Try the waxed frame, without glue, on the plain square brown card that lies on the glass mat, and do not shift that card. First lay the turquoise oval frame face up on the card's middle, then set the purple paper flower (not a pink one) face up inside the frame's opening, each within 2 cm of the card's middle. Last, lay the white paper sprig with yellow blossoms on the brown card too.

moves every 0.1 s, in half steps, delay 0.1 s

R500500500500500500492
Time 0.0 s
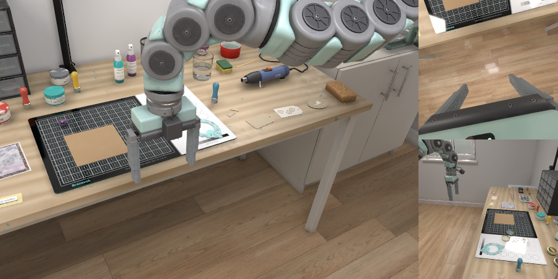C537 R486635398500600500587500550110e541558398

R504504513
R507508531500498500500
R513514559500494500500
R518520584500492500500
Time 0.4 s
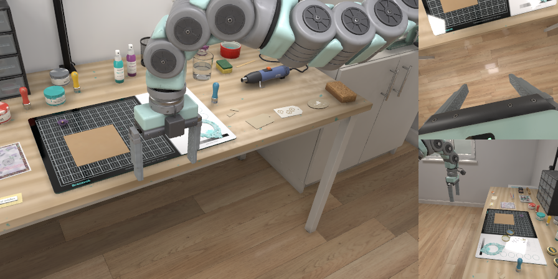C537 R488637405500600500586500552102e542559400

R524524600500492500500
R525526604500492500500
R527528606501492499500
R524524609503492500500
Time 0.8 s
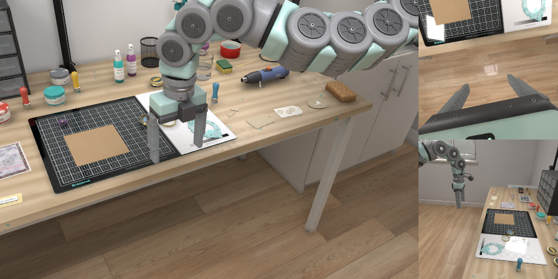C537 R492641424500600499583501556102e544564406

R524524606503490500500
R525526604501490499500
R524526606500492500500
R525526607500492500500
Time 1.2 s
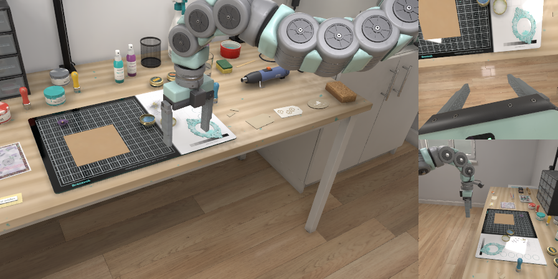C537 R497647449500600500578500562102e545571422

R527526606500492500500
R524528606500492500500
R525532604500492500500
R524534603500492500500
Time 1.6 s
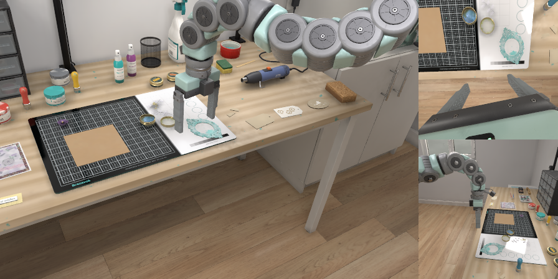C537 R503654472500600499574500567102e546576438

R523540601501494501500
R521542600501494501500
R521548594501494501500
R519554586
